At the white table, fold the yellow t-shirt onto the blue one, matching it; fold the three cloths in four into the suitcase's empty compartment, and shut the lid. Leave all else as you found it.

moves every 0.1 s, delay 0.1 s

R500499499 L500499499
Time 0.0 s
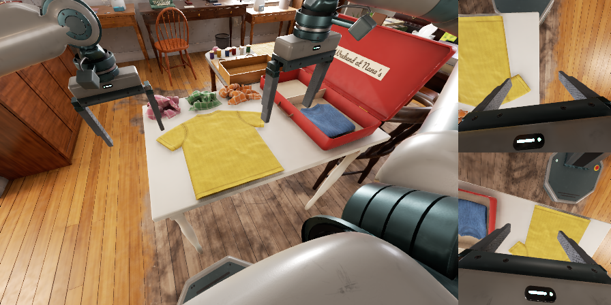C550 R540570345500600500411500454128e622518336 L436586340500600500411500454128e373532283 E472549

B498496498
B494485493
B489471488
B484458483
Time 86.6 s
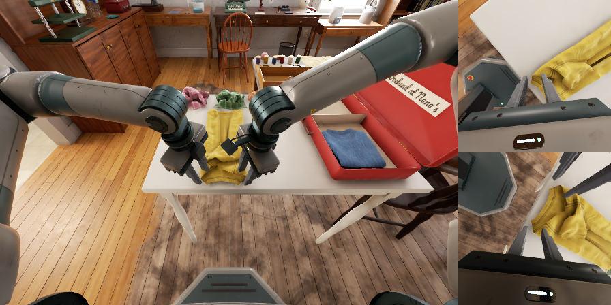C548 R513613326488598512464484592037e599514328 L480613327513598512541484590037e388544327 E500548

R499507502 L501507501
R499508502e497505504 L501508501
R499508502 L501508501
R499508501 L501508501
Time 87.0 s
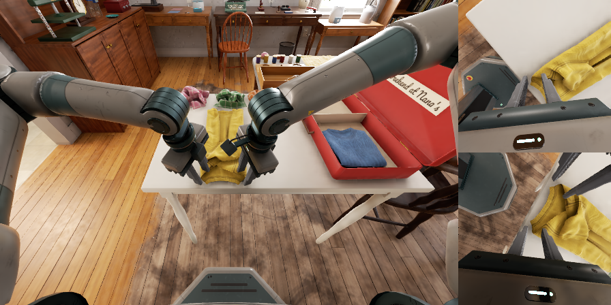C548 R513614327488599512464484592037e598515328 L480615327513598512541484590037e388544327 E500548

R500507501 L501507501
R500505500
hold
hold
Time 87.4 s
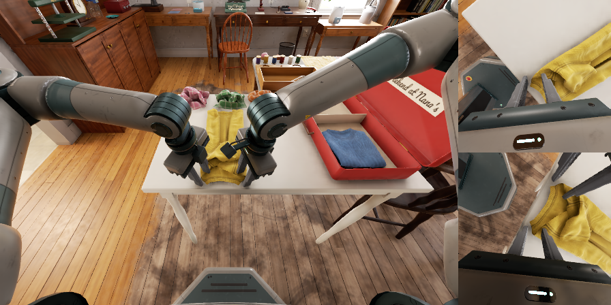C548 R513617327488598512464484592037e598516329 L480617328513599512541484590037e388546328 E500548

L501502500
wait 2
R500502500500499500497 L500502500501500500497
L500502500501500500496
L501502500
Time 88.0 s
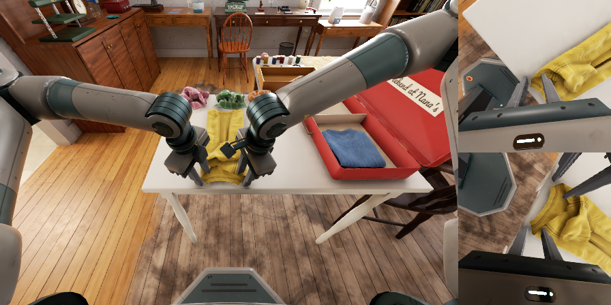C548 R513617327488599512463485592034e597516330 L480617328512599511542485590034e388546328 E500548

R500502501501500501497 L501502501501500499497
hold
R500502500501500501497 L501502500501500499497
hold
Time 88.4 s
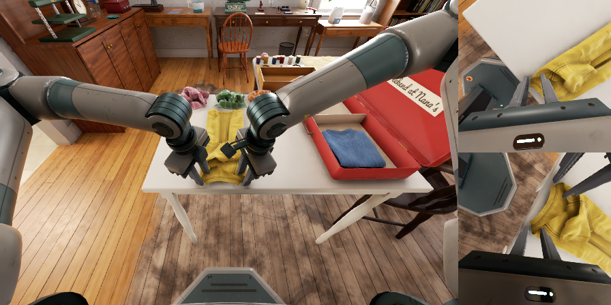C548 R513617327488599512463485592029e598516330 L480617328512599512542484590028e388546328 E500548

R500502501501500500497 L501502500500500500497
hold
R500501501500500500497 L501501500500500500497
hold
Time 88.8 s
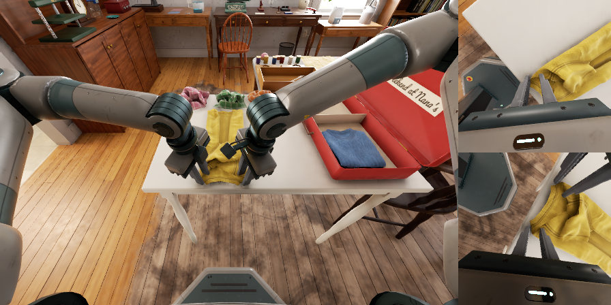C548 R513617327489599512463485592024e597516330 L481617328512599512542485590023e389546328 E500548

R500501500500500501497 L500501500501500499497
R500501500501500501500
R500501499501500501497 L500501499501500499497
hold
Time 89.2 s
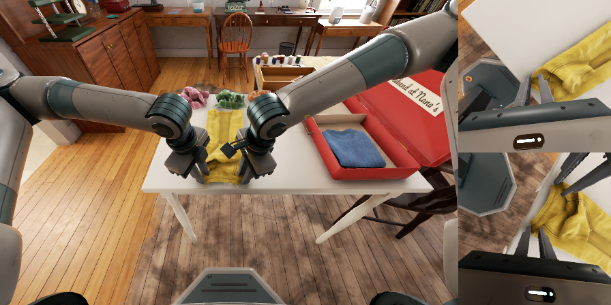C548 R513617327488599512463484592018e598517329 L481617328512598512541484590017e388546328 E500548

R500501500500500500497 L500501499500500500497
hold
R500501500500500500497 L500501499500500500497
hold
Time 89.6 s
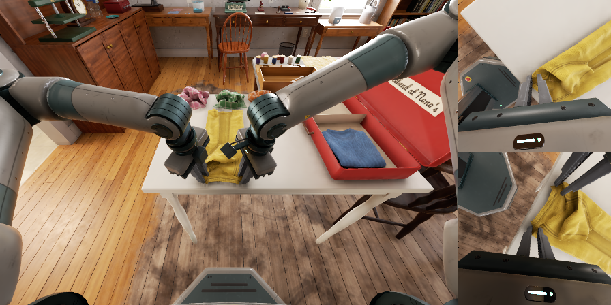C548 R513617328488599512463484592013e598517329 L481617328512598512541483589012e388546328 E500548

R500500499500500500497 L500500499500500500497
hold
R501501498500500500497 L500501499499500500497
hold
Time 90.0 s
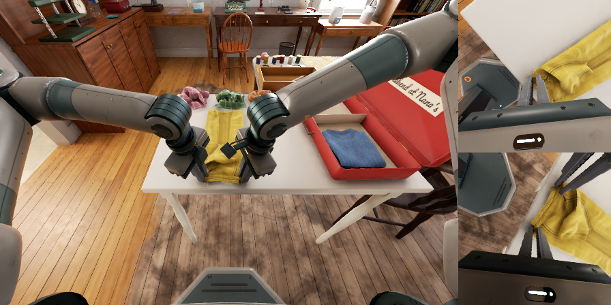C548 R512617328488598512463484592006e598517329 L481617328513598513541483589004e388546328 E500548

R501501499500500500497 L500501499500500500497
hold
hold
hold
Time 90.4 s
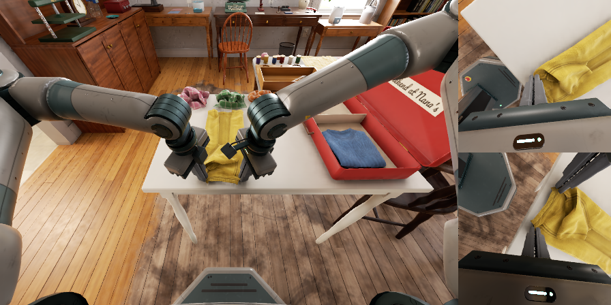C548 R513617328488598512463484592003e598517329 L481617328513598513541483589002e388546328 E500548

hold
R500499499 L500499500
R500496500 L500496500
R500492501500501500500 L500492501499499500500
R500488502500502500500 L500488502499498500500
R501485503499503500500 L500485503499497500500
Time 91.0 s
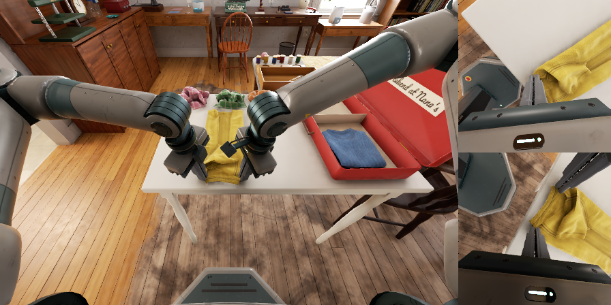C548 R513615328488598512464484592003e598516328 L481615328513598512541484590002e388545327 E500548

R500483504499504500500 L500483504499495500500
R500481505499505501500 L500482505499494500500
R500481506498505501500 L500481505498494499500
R500483505498505501500e504490495 L501482505498494499500
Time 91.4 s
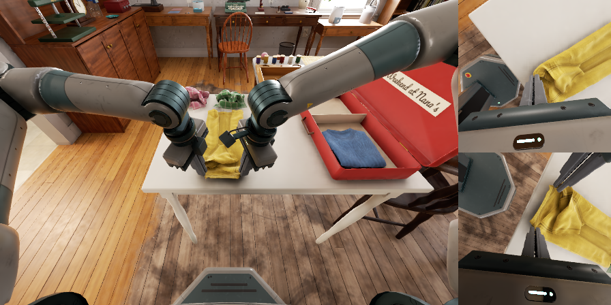C548 R513610330488599511469485594003e600513327 L480610330512599511536485592002e388542327 E500548

R500485506499504500500 L501484505499495499500
R500487505499503500500 L500487504499496500500
R500491503 L500491503500497500500
R501494502500502500500 L500494501
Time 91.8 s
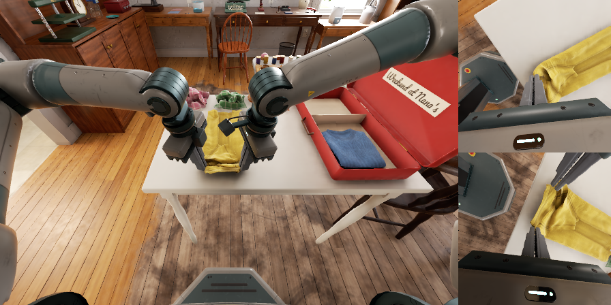C548 R513606331488599510472487595003e600510326 L481606332512599511531486594002e388539327 E500548

L500497500500499500500
hold
R500499499500500500500 L500499499
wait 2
R500496501499501500500 L501496501499499500500
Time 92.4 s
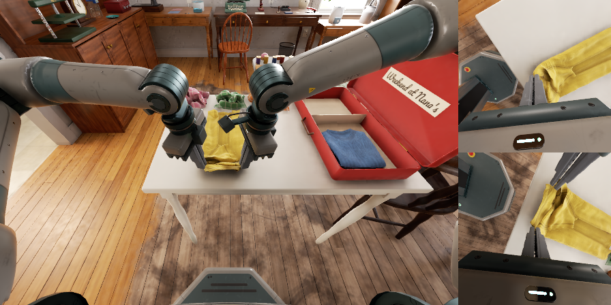C548 R513606332488599510473487595003e600510325 L480606332512599511530486594002e388539327 E500548

R500493504499502500500 L501493504498498500500
R500488508498503501500 L500488508498496500500
R500484512497505501500 L500484512497495500500
R500481516496506501500 L500481516496494500500
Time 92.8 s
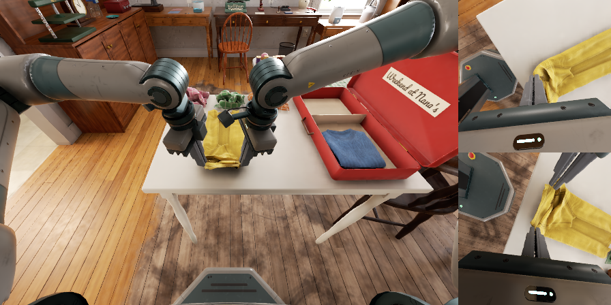C548 R513604333488599509475488596003e601510325 L481604334512599509528488595002e388538327 E500548

R500479520496507500500 L500479520496493499500
R500479523495508500500 L500479523495492499500
R500480524495508500500 L500480524495492499500
R500482525495507500500 L500482525495492500500
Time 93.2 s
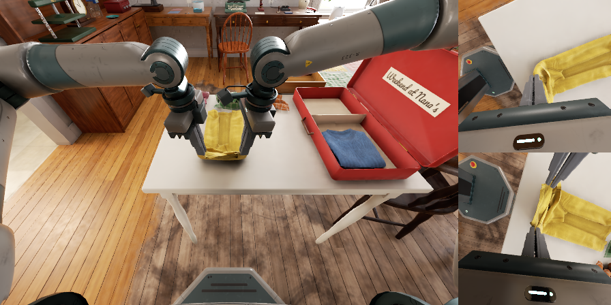C548 R512597340488599505483493598003e602509324 L480598340512599505521493598002e388536326 E500548

R500484526495506500500 L500484526495492500500
R501486527495506500500e494502503 L500485527495492500500
R500487527495506500500 L500486527495492500500
R500488527496506500500 L500488527495493500500
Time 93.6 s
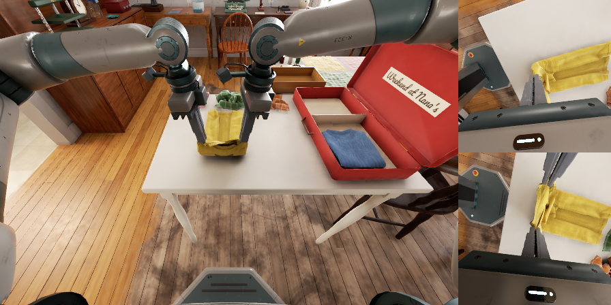C548 R513592350488599499491500600003e600509325 L480592350512599499511499599002e391534327 E500548

R500490524496505500500 L500490524496494500500
R500493520497504500500 L500493520497495500500
R500495515498503500500 L500495515498496500500
R500497509 L501497509e507497503
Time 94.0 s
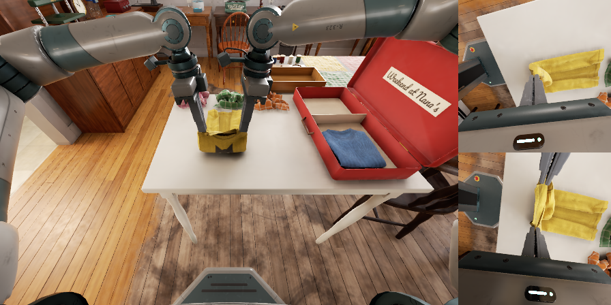C548 R512590356488599496495504600003e598510326 L480590356512599496506503600002e393533328 E500548

R500498504499501500500
L500499501500499500500
hold
hold
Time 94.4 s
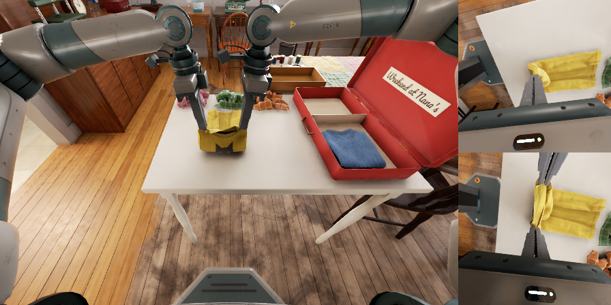C548 R512589358488599495496505600003e597510327 L481589358513599495504504600002e394532329 E500548

L500499499
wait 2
B501500500
B507500500
B518500500
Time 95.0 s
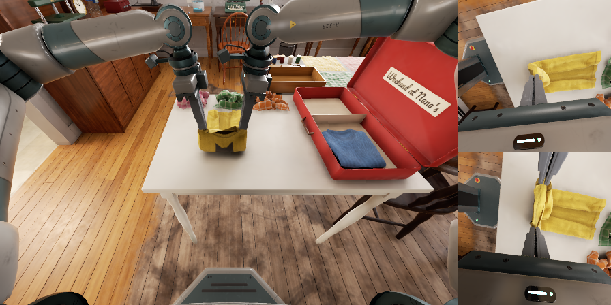C548 R512589358488599495496505600003e597510327 L480589358513599495504504600002e394532329 E500548

L500500501499500500500 B530500500
B540500500
B544500500
B543500500
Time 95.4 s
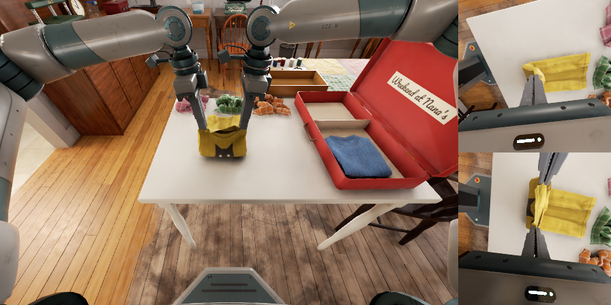C548 R512590359488599495496505600003e597511330 L480590358513599495504505600002e394533332 E500548

B536500500
B527500500
B515500500
hold
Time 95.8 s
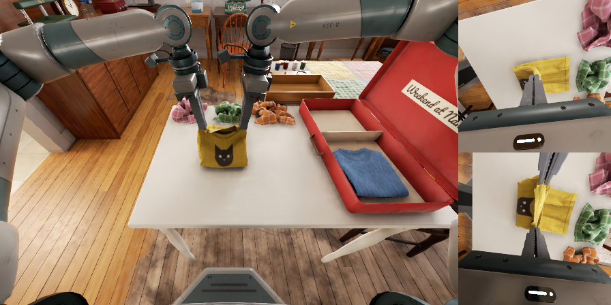C548 R512590357488599494496505600003e597510325 L480590357513599494504505600002e394532328 E500548

hold
hold
hold
hold
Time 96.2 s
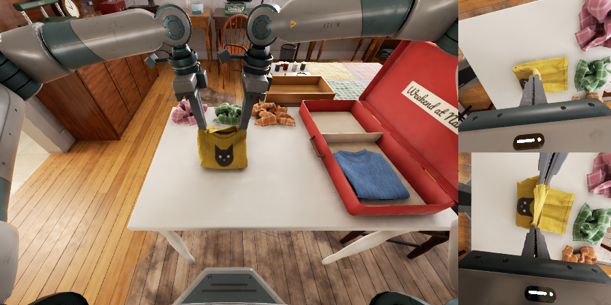C548 R512589358488599495496504600003e597510327 L480589358513599495504504600002e394532329 E500548

hold
hold
hold
hold
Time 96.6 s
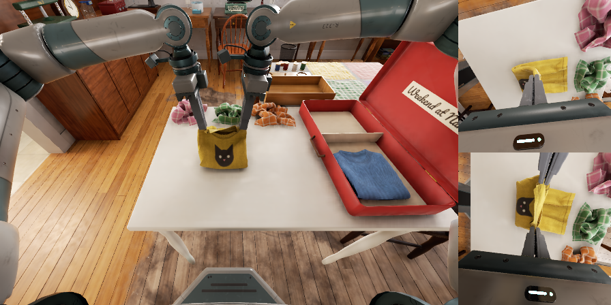C548 R512589358488599495496505600003e597510326 L480589358513599495504505600002e394532329 E500548

hold
R500501502499501500500 L500501502499499500500
R500503506497501500500 L500503506497499500500
R501506511495502500500 L500506511495498501500
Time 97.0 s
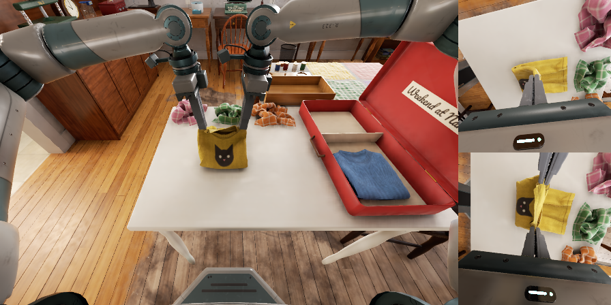C548 R512590359488599494497506600003e597511327 L480590359513599494503506600002e395533329 E500548

R501508516493503500500 L501508517493497501500
R501512521492504499500 L501511521492496501500
R501514524490504499500 L501514524491496501500
R501516525490504499500 L500516525490496501500
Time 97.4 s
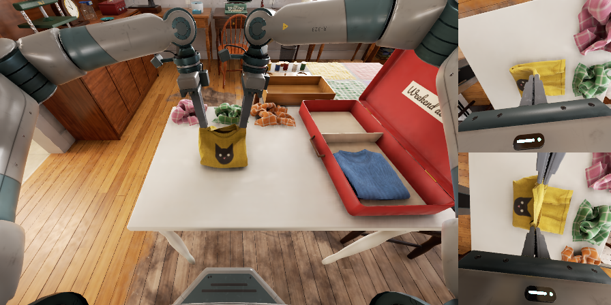C548 R513593365488598486500515599003e593516330 L481593365512598486500515599002e399536332 E500548

R501517525489505499500 L500517525489495501500
R501518525489505499500 L501518525489495502500
R501519524489506499500 L501519524489495502500
R502520524488506498500 L501520523488494502500
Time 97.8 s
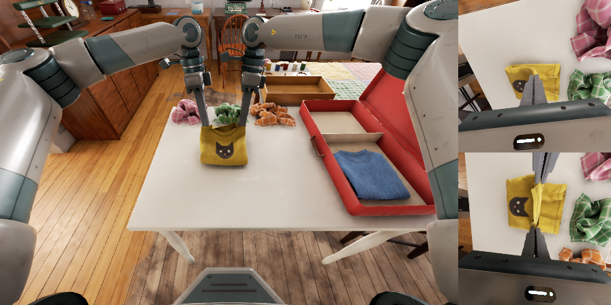C548 R513598372488596475505525597003e587522334 L481598372512596475495526597002e406540335 E500548

R502521523488506498500 L501521523488494502500
R501521522487506498500 L500522522487494503500
R501522520488506497500 L500522521488494503500
R501521518488505497500 L500521518488495503500
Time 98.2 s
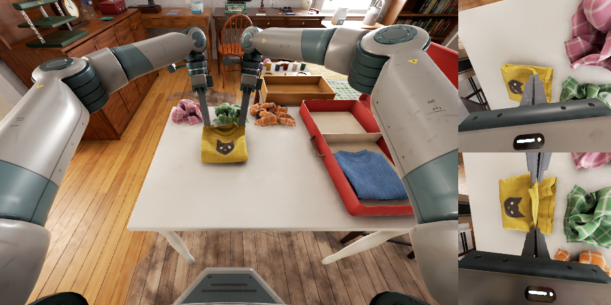C548 R513605380488592463512539591003e577532338 L481605380512592462489539591002e417545338 E500548

R500520515489504498500 L500519514490496502500
R500516511491503498500 L500516510491497502500
R500512506494502498500 L500512507494497502500
R500507502496501499500 L501507503496498501500
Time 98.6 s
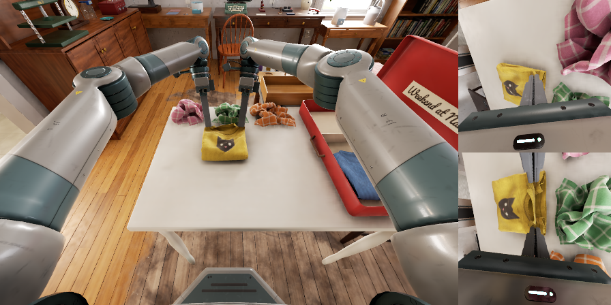C548 R513611385488587452517549585003e562543341 L481611384512587452484549585002e431550341 E500548

L500503500
hold
hold
hold
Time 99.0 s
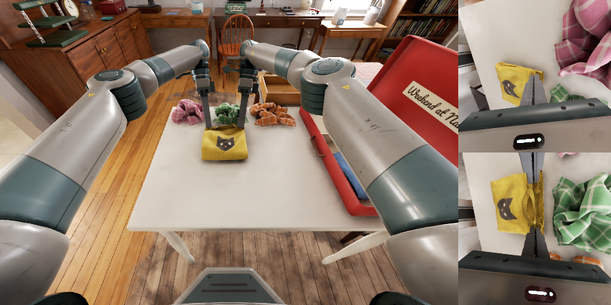C548 R513613386488586450517551584003e555546341 L481613385512586450482551584002e437552341 E500548

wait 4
R500499496 L500499497
hold
hold
hold
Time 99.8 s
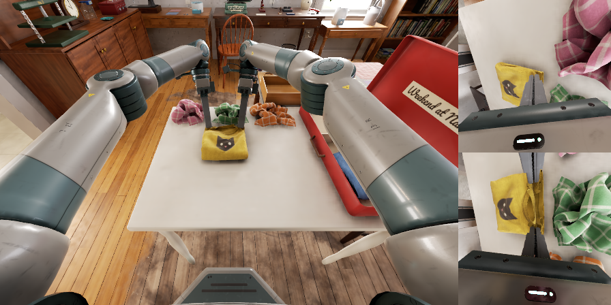C548 R513613385488586450518551584003e556546341 L481613385512586450482551584002e437552341 E500548

hold
R501499497500500500510 L500499498500500500510
R501499497500500500504 L500499498500500500505
L500498498
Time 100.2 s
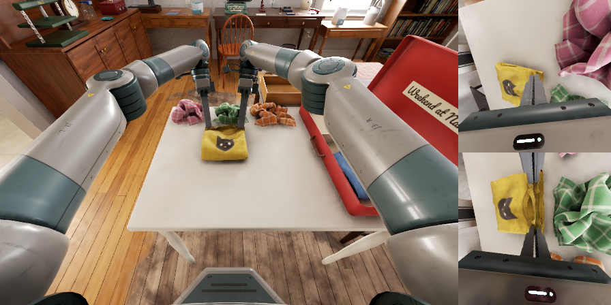C548 R513613385488586450517551584013e556546341 L481613385512586450482551584007e437552341 E500548

R500499498500500500497 L500498498500500500497
hold
R500499498500500500504 L500499498500500500505
R501499498500500500507 L500499498500500500508
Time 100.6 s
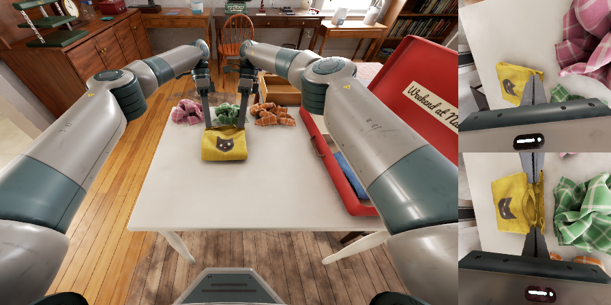C548 R513613385488586450518551584003e556546341 L481612385512586450482551584002e437552341 E500548

hold
R501498499501500500508 L500498499500500500508
R500498500 L500498500
R500498502 L500498502501501500500
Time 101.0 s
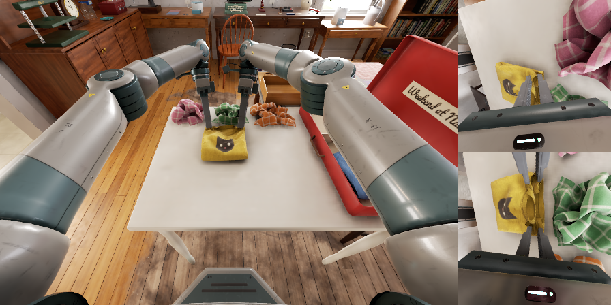C548 R513612386488586450517551584017e556546341 L481612385512586450482551584017e438552341 E500548

R500499506506498501500 L500499506506502500500
R500500509511497501503 L501500510512504499503
R500499511515495502500 L501499512515505498500e479490498
R500498511516494503508 L502498512516506497508e476489497
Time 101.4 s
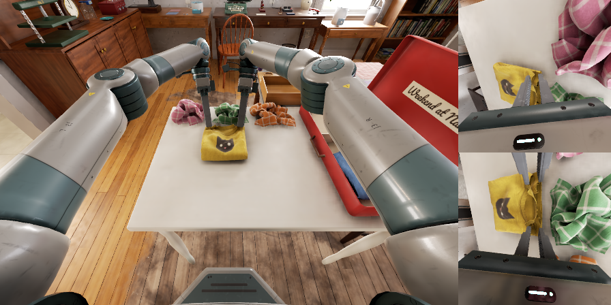C548 R513613388488588454516547587020e557545341 L481612387511588454484547587020e437551341 E500548

R500495509513493504500 L501495509513506497500
R500492506510493504506 L501493506510507497506
R500490503507494503500 L500490502507506497500
R500489499505495502506 L500489499505506497506
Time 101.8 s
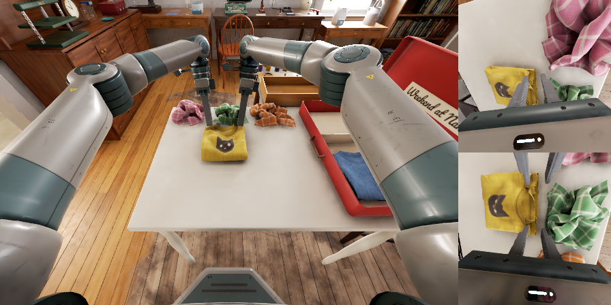C548 R513612391488594467507533594034e566539340 L481612391511594468492533594034e428548340 E500548

R501489494504495502500 L500489494503505498500
R500489489503495502504 L500489490503504498504
R501490486503496501500 L500490486502504499500
R501491484502497501500 L500491485502503499500
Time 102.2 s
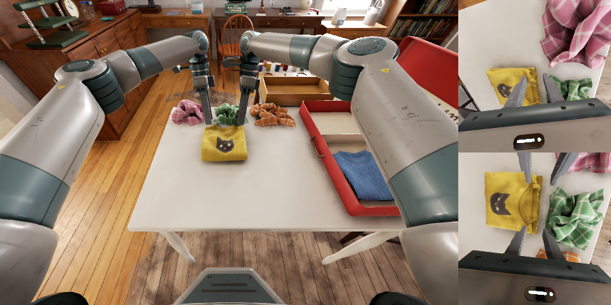C548 R513609390488595471501529596044e571535339 L481609390512595471498529596044e423546339 E500548

R501492485502498501500 L500492485502503499500
R501494488501498501500e508493497 L500494487
R500496491 Le496496499
hold
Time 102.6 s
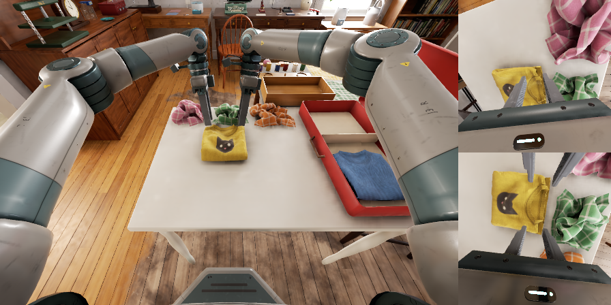C548 R513607386488595473499527596044e576532338 L481606386512595473501527596044e418545339 E500548

hold
hold
R501499499
hold
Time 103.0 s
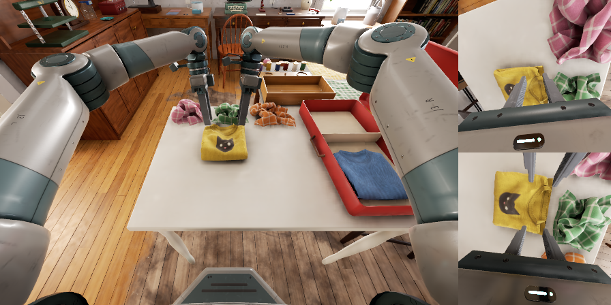C548 R513606385488595472498528596044e576531338 L481606385512595472501528596044e418543338 E500548

hold
hold
R500499500
hold
L500499500
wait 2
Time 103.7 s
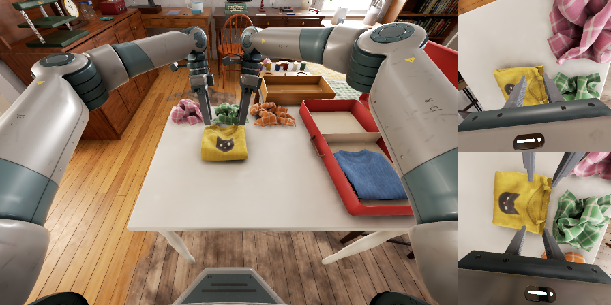C548 R513606385488595472498528596044e576531338 L481606385512595472501528596044e418543338 E500548

hold
R501501499501500499500 L500501498501500500500
R501503499502500499500 L500503498502500501500
R502506498504500498500 L499506497504500502500
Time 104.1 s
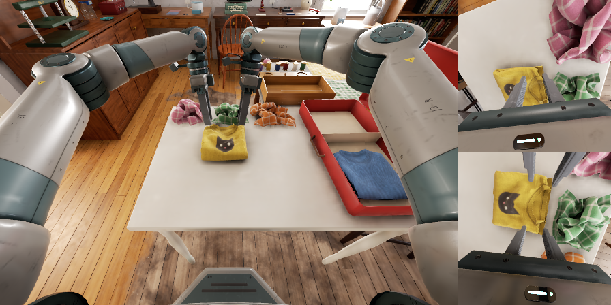C548 R513606386488596473498527596044e575531338 L481606386512596473501527596044e418543338 E500548

R502509497505500498500 L499509497505500503500
R502512497507500497500 L498512497507500503500
R502515497507500496500 L498514497507500503500
R502516497507500497500 L499516497507500503500
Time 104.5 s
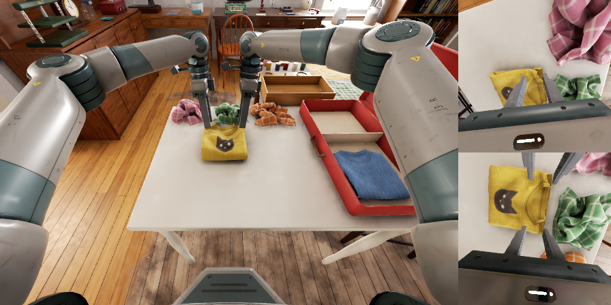C548 R514610385491597479499521598044e578530338 L481610385509597479501521598044e415544338 E500548

R501516497506500497500 L500516497506500503500
R501515498 L500516498
R501514498 L500514498
R500512498 L499511498
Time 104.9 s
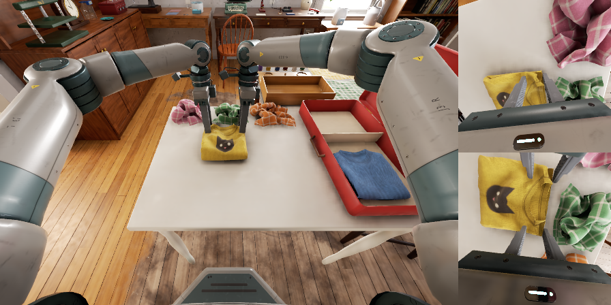C548 R514614385494599484500516599044e579530338 L481615385506599484500516599044e414545338 E500548

R500509498 L500508499
L500505499
hold
hold
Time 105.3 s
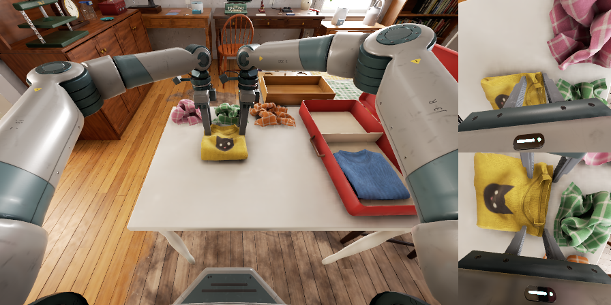C548 R514617385494599485500515599044e579532338 L481617385506599485500515599044e413547338 E500548

hold
L500502499
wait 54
R500503498497500500500 L500502499497501500500
R500503497495500500500 L500502498495501500500
R500504496494500500500 L500502497494500500500
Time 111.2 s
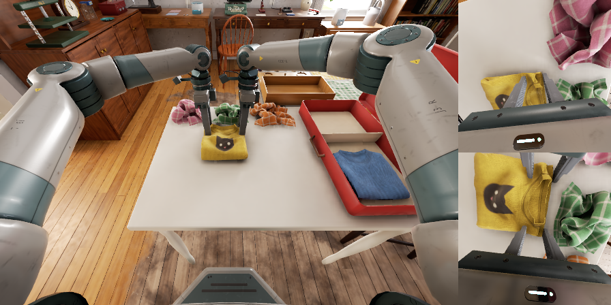C548 R514616385493598483500517599044e579532339 L481617385506598483500517598044e415547338 E500548

R500504495494499500493 L500503495494500500493
R500504494493499500500 L500503494494500500500
R500504493493499499490 L500503493493500500495
R500504493492500499500 L500503493493501500500
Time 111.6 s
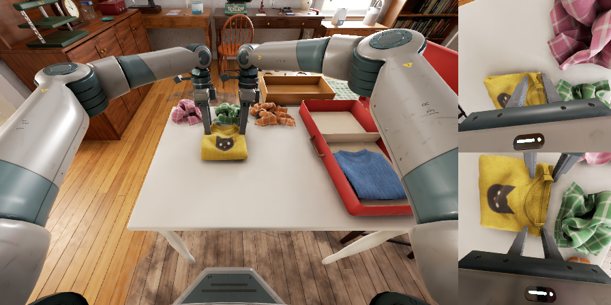C548 R514616384493597477499523597033e577534339 L481617384506597477500523597034e417548339 E500548

R500504493492500499495 L500503493492501500494
R500504492491500500500 L500504492491501500500
R500504492491499500494 L500503492490500500495
R500504491490499500500 L500504491490500500500
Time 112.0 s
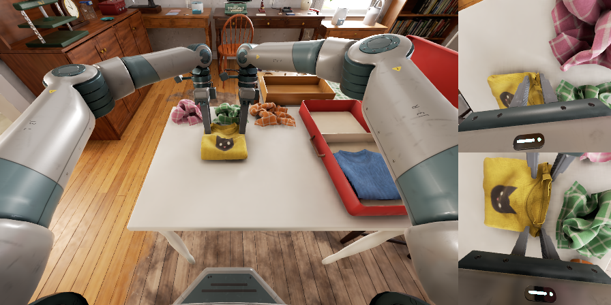C548 R514616383494595470499530595023e574536340 L480616383506595470501530595024e420549339 E500548

R500504492489499500495 L500504492489500500493
R500504491489500500500 L500504491489500500500
R500504492489500500490 L501503492489500500491
R500504491491500500490 L501503492492500500491
